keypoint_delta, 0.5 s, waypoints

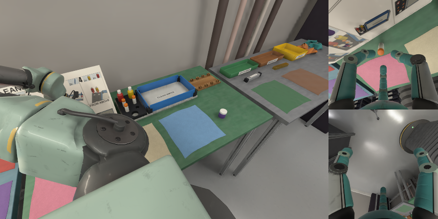R 466 277 -442, 0 100 0, -47 0 88, 142, tips 0 -82 147, 71 41 147, -71 41 147. L -369 512 399, 0 100 0, 88 0 48, 42, tips 0 29 146, 25 -14 147, -25 -14 146. Base. Head 62 45. Camera 618, 0 71 71, 100 0 0

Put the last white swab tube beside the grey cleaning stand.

R500500501499500499499500499 L493506499497500498504500503t500500500i500500500m500500500 B500500500 E497500
